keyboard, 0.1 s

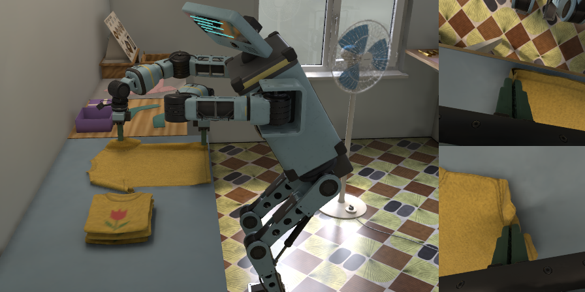R -420 793 1911, -4 100 -6, -7 6 100, 2. L -67 809 1901, -1 100 4, 4 4 -100, 3. Base. Camera 853, 0 40 92, 100 0 0

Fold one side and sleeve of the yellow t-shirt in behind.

R> r5 s6 i1 x2 L> r2 s3 i1 x3
